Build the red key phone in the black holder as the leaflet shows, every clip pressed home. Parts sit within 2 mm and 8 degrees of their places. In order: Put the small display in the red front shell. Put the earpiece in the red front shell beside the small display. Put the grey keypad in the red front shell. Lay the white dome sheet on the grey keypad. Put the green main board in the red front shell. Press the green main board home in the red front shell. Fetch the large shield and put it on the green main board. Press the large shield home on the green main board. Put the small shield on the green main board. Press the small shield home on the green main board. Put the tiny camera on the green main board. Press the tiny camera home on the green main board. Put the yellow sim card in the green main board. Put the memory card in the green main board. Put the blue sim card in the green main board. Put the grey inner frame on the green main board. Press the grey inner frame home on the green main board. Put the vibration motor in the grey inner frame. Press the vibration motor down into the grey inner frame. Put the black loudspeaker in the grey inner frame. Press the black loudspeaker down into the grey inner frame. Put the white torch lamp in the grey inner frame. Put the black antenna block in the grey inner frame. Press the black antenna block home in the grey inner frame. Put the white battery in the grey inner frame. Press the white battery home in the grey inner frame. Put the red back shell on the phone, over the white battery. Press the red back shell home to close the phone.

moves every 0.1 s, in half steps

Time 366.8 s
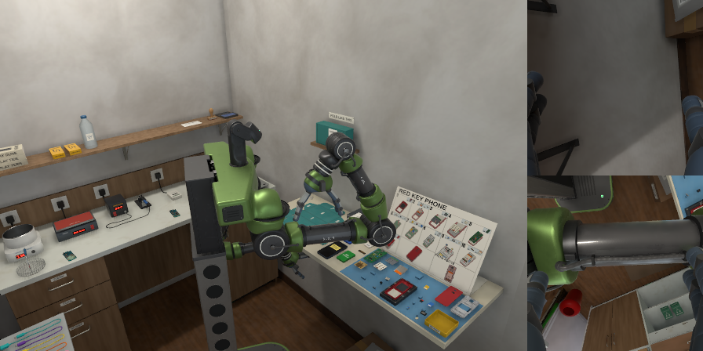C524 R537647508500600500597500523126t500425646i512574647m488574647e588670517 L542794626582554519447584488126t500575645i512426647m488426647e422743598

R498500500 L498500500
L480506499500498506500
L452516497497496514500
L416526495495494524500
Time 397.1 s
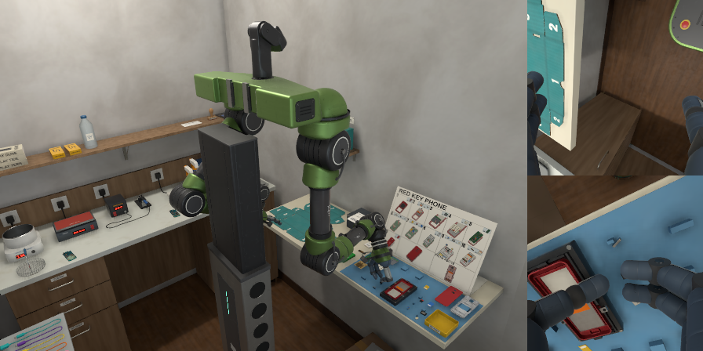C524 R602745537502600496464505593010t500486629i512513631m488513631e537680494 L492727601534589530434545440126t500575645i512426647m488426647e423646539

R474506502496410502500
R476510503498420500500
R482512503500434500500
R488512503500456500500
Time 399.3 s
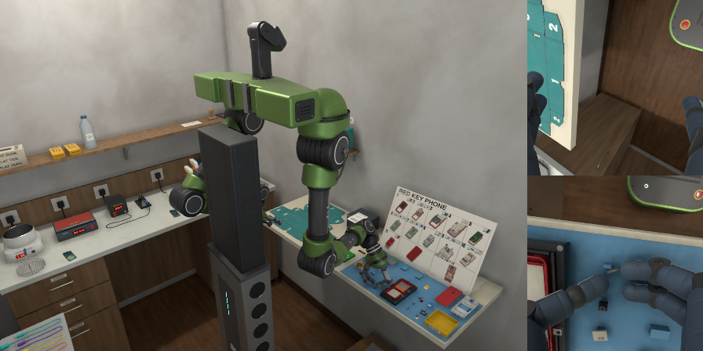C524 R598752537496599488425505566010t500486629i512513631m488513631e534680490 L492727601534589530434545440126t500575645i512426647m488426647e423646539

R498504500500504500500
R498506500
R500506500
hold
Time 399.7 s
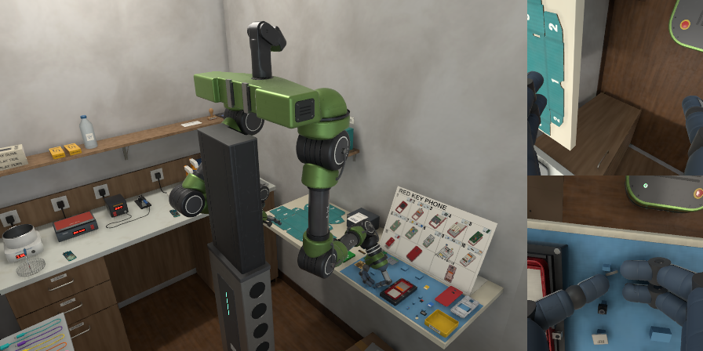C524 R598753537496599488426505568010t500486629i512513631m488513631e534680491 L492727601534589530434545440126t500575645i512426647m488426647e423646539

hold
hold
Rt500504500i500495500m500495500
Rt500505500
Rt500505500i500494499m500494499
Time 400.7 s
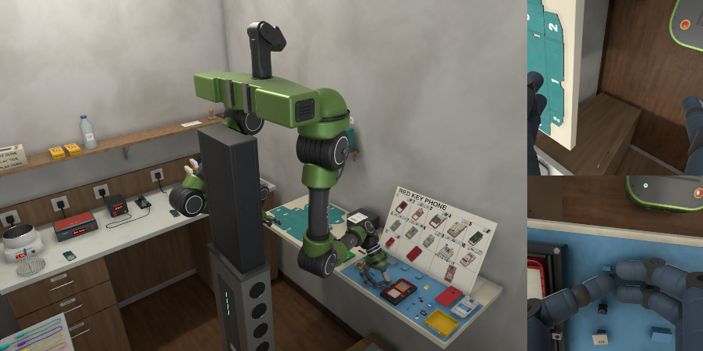C524 R598753537496599488427505568001t500490630i512510632m488506630e534680491 L492727601534589530434545440126t500575645i512426647m488426647e423646539

R500494500m500499500
R500488500
R500484500
hold
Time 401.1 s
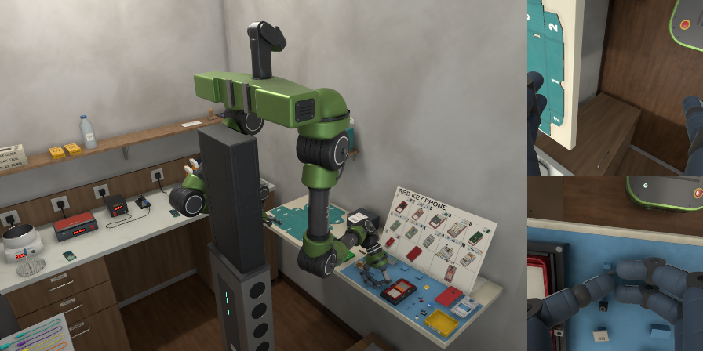C524 R598751537496599488427505568000t500490630i512510632m488506630e534680490 L492727601534589530434545440126t500575645i512426647m488426647e423646539

hold
hold
hold
R504492502502502498500
R510484505504502496500
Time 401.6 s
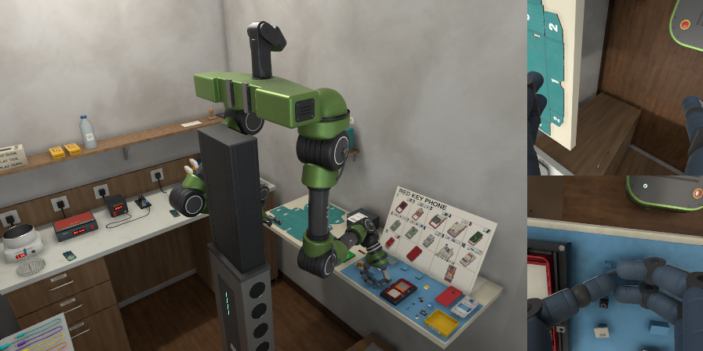C524 R598750537496599488427505568000t500490630i512510632m488506630e534680490 L492727601534589530434545440126t500575645i512426647m488426647e423646539

R523478509512506493500
R539478512521510489500
R557480517529514484500
R569484522533518478500
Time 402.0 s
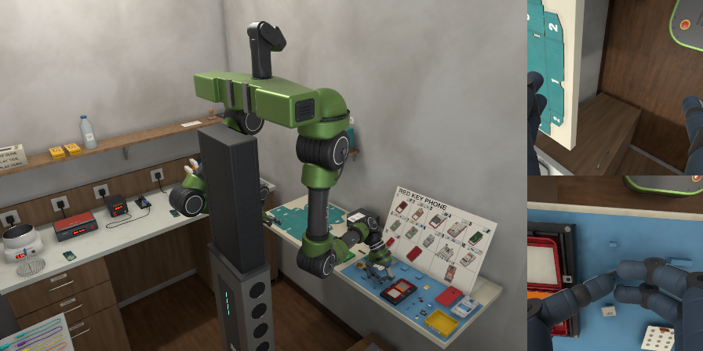C524 R603747539500600497430503571000t500490630i512510632m488506630e534680490 L492727601534589530434545440126t500575645i512426647m488426647e423646539

R575490526535520476500
R578494529538520472500
R578498529538520472500
R578502529538520470500
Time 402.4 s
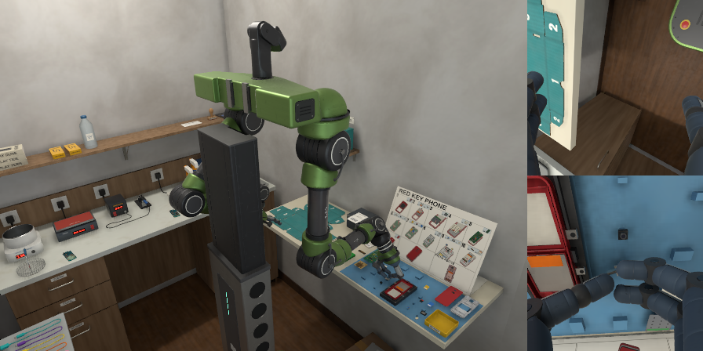C524 R615746544514598515437497578000t500490630i512510632m488506630e534680491 L492727601534589530434545440126t500575645i512426647m488426647e423646539

R579508527536520470500
R577512526534520470500
R571516524532518472500
R559520521525516475500
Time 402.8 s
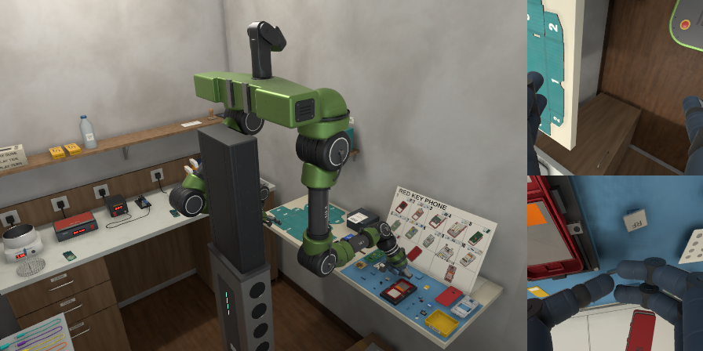C524 R627747548530591530445491583000t500490630i512510632m488506630e535680493 L492727601534589530434545440126t500575645i512426647m488426647e423646539

R543522517519512481500
R527520512513508487500
R514518505
R506514502
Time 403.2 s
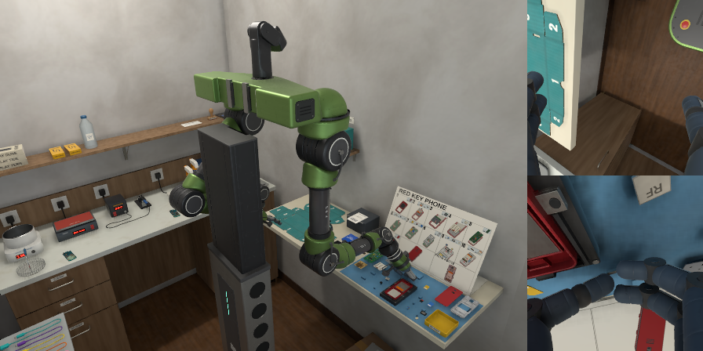C524 R633750551539585536448488585000t500490630i512510632m488506630e536680494 L492727601534589530434545440126t500575645i512426647m488426647e423646539

hold
hold
hold
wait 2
Rt500502499
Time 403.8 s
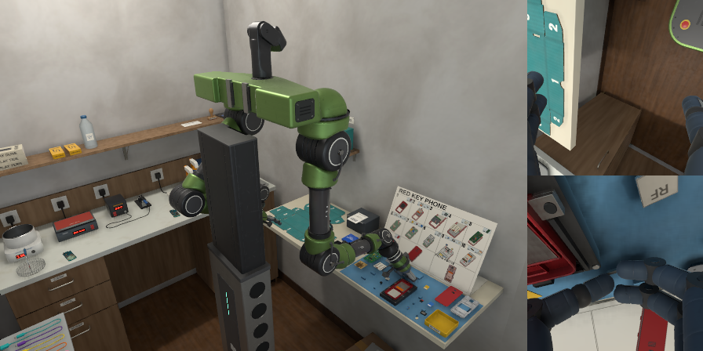C524 R633752551540584536449488585000t500490630i512510632m488506630e537680494 L492727601534589530434545440126t500575645i512426647m488426647e423646539

Rt500501500i500499499
Rt500499500i500501500m500501500
Rt500498500i500503500m500503500
Rt500496500i500504500m500504500
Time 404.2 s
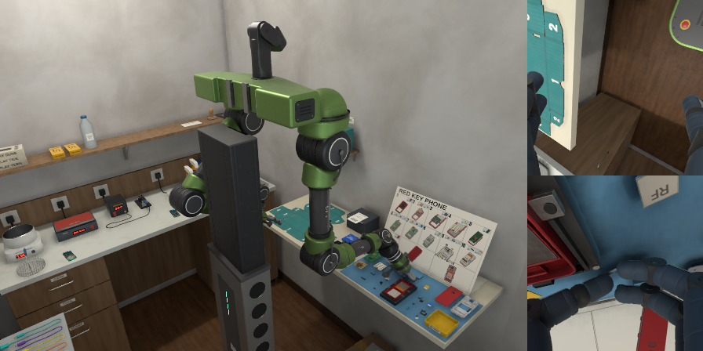C524 R633752551540584536449488585002t500489630i512511631m488507630e537680494 L492727601534589530434545440126t500575645i512426647m488426647e423646539

Rt500495500i500505500m500505500
Ri500505501
hold
Ri500502500
Ri500501500
hold
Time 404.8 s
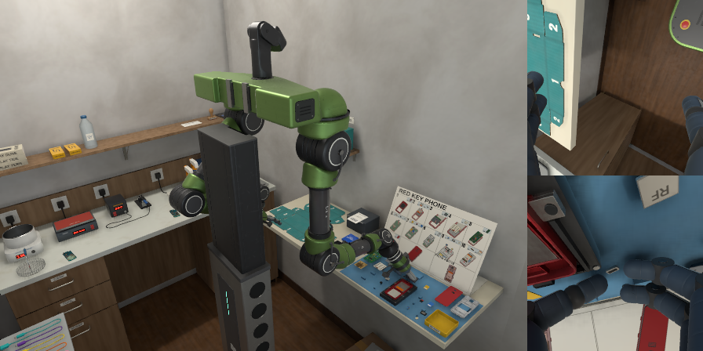C524 R633752551540584536449488585012t500485630i512516632m488512630e537680494 L492727601534589530434545440126t500575645i512426647m488426647e423646539

Ri500499500m500502501
hold
Rm500502500
Rm500501500
hold
R500494500
R500488500498500500500t500501500i500499500
R500482500492496508500i500499499
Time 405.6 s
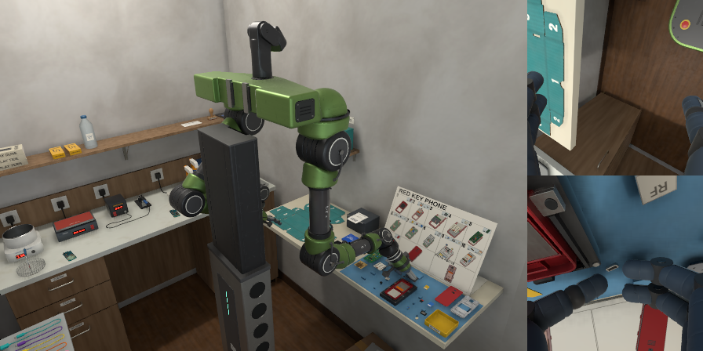C524 R633751551540584536449488585012t500485630i512515632m488513630e537680494 L492727601534589530434545440126t500575645i512426647m488426647e423646539

R502480502481494517500i500498499
R504480504473490524500
R506484506468488528500
R506488506466488530500
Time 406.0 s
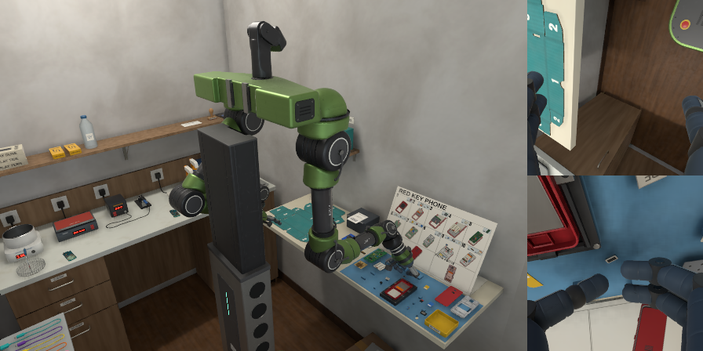C524 R633749551530591527446493584010t500486630i512513631m488513630e541680498 L492727601534589530434545440126t500575645i512426647m488426647e423646539

R504492506464488530500
R504494506464488530500
R502494506462488528500
R504496506464488526500
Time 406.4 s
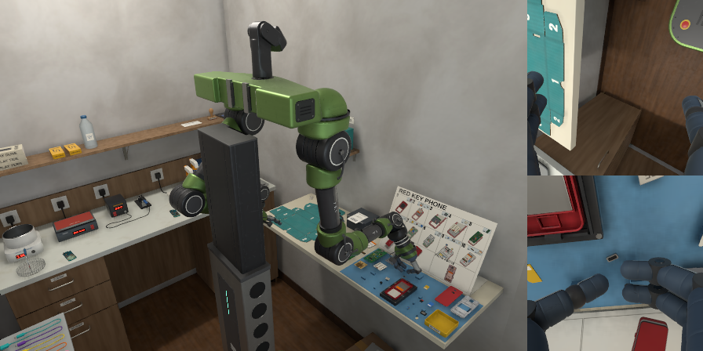C524 R634748552513599509441500581010t500486630i512513631m488513630e550679505 L492727601534589530434545440126t500575645i512426647m488426647e423646539

R502500506467490522500
R502502504477492517500
hold
hold
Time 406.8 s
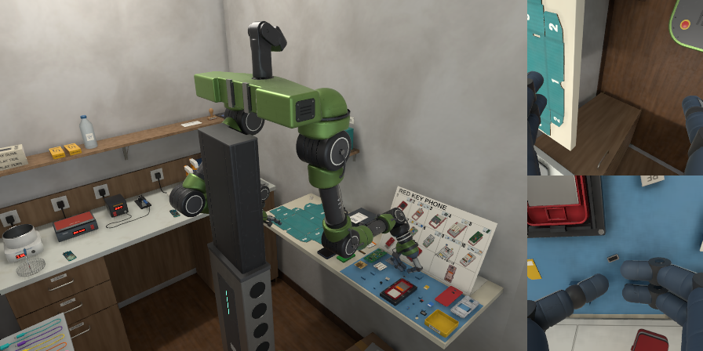C524 R634748552504600497437505578010t500486630i512513631m488513630e557677512 L492727601534589530434545440126t500575645i512426647m488426647e423646539

R498498500498500502500
hold
hold
R498502498500490500500
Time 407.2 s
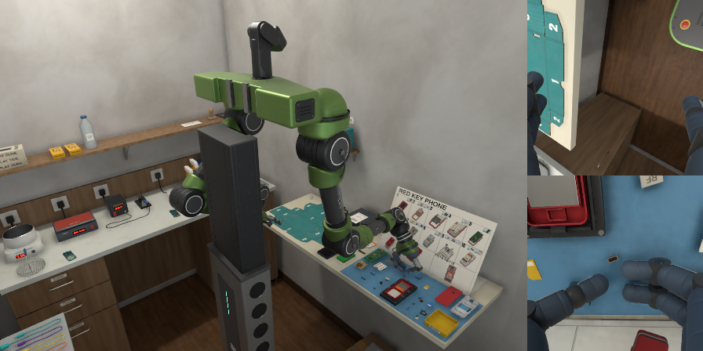C524 R634748552503600496437505578010t500486630i512513631m488513630e557677512 L492727601534589530434545440126t500575645i512426647m488426647e423646539

R496504498500478500500
R494506496500468500500
R494506496500466500500
R494510496500474500500
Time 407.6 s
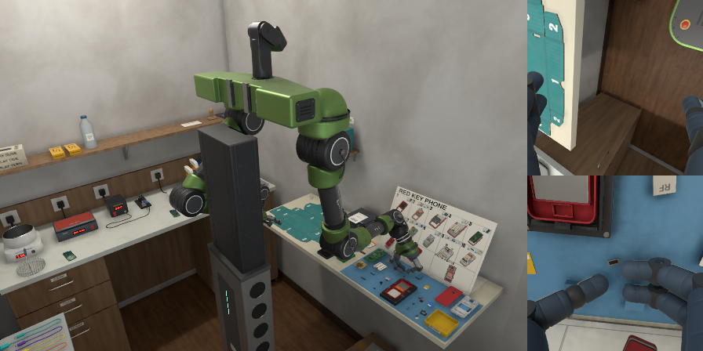C524 R633749552504600496426505568010t500486630i512513631m488513630e555678510 L492727601534589530434545440126t500575645i512426647m488426647e423646539

R496514498
R496518498
R500518500
R500514500
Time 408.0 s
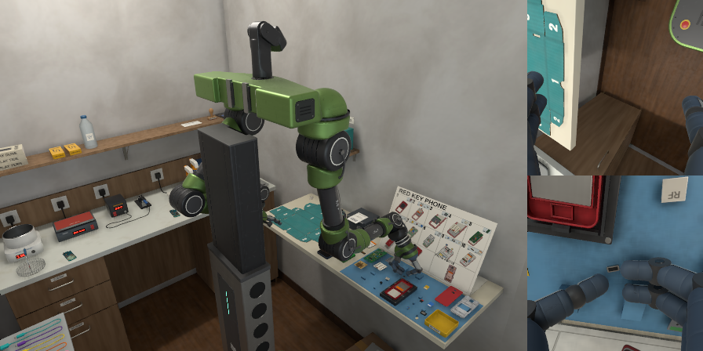C524 R633752552504600496423505564010t500486630i512513631m488513630e554678509 L492727601534589530434545440126t500575645i512426647m488426647e423646539

R500510500
hold
hold
hold
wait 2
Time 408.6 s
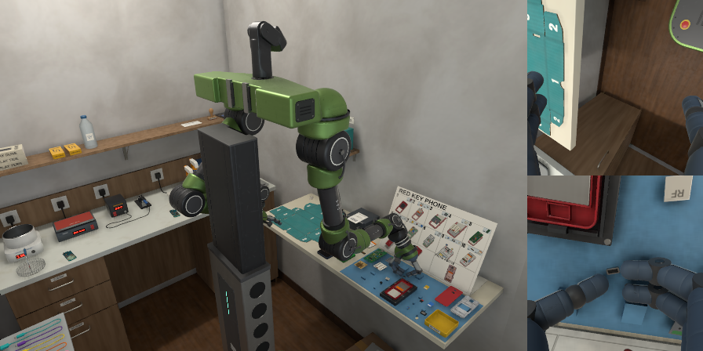C524 R633753552504600497423505564010t500486630i512513631m488513630e554678510 L492727601534589530434545440126t500575645i512426647m488426647e423646539

R500504500
R500506500500502500500
hold
hold
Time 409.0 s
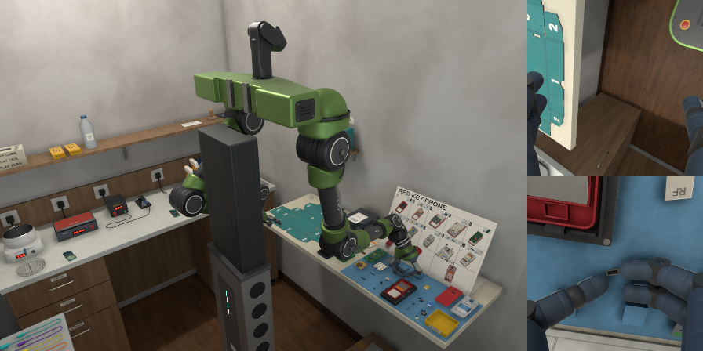C524 R633753552504600497424505565010t500486630i512513631m488513630e555678510 L492727601534589530434545440126t500575645i512426647m488426647e423646539

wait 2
Rt500506500i500495500m500495501
hold
Ri500495500m500495500
Rt500505500i500495500m500494500
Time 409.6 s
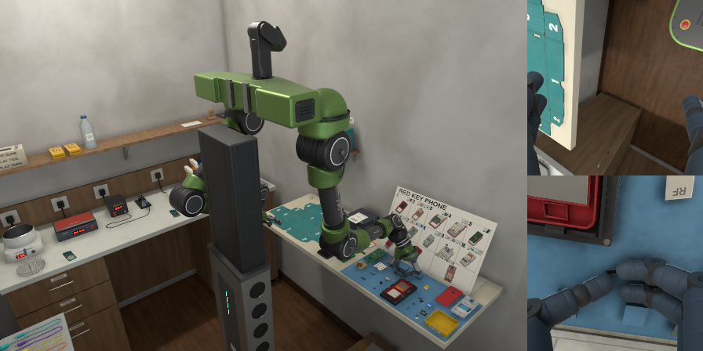C524 R633753552504600497424505565002t500490630i512510631m488509631e555678510 L492727601534589530434545440126t500575645i512426647m488426647e423646539

Rt500502499i500498499m500499499
Rt500503497i500497498m500499499
Rt500504497i500497498m500498498
R498496500
